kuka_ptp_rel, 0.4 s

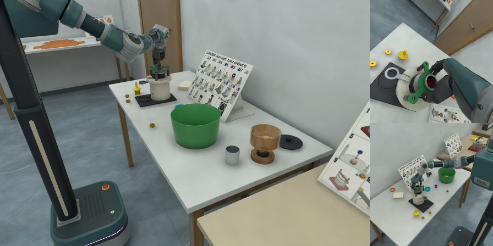R joints 51 4 -60 65 64 -62 -38, 565 160 945, 3 -1 -100, 15 99 -1, 61, tips 15 8 124, 23 84 126, 6 83 125, -10 43 56, -22 42 50. Torso joints 843. Base. Camera 110 -1186 1333, 36 80 -48, 90 -43 -4

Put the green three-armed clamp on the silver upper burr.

PTP_REL {A1 -0.35, A2 -0.13, A3 -0.09, A4 -0.44, A5 -0.10, A6 0.46, A7 -0.39}
GRIP(46.4)
